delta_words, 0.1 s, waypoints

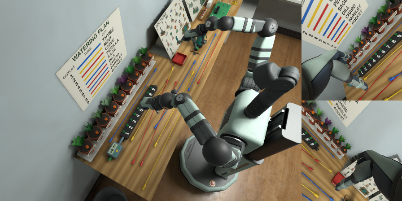R 212 828 829, 0 100 0, -89 0 46, 60, tips 13 -11 103, 13 88 104, 5 37 62, -8 34 55. L -15 867 433, 0 100 0, 89 0 -45, 61, tips 13 11 103, 13 -89 104, 5 -36 63, -9 -34 56. Base. Camera 1151, -1 88 48, 100 1 0

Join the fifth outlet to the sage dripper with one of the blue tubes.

R right 0 tipaway 0t500500500i500501500m500500500r500500500 L right 0 tipaway 0t500500500i500500500m500500500r500500500 B493547501
